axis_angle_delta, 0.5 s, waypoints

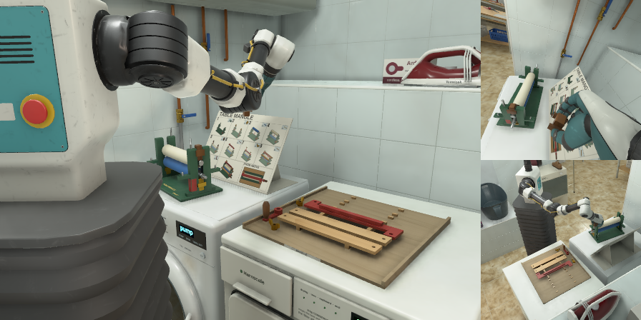R 640 -337 1175, -12 32 -94, 94 34 0, 24, tips 15 28 124, 21 67 125, 4 67 126, -13 62 121, -27 63 109. Base. Camera -587 -328 1306, 97 1 -26, 1 -100 -2

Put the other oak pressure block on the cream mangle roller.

position: 0.0 0.0 0.0; rotation: -0.97 0.16 0.16 0.2; gripper: 0.9; thumb: 0.1 1.8 -0.5; index: 0.0 -1.1 -0.3; middle: 0.0 -0.9 -0.3; little: 0.0 0.1 0.0
base: 8.6 7.8 11.3
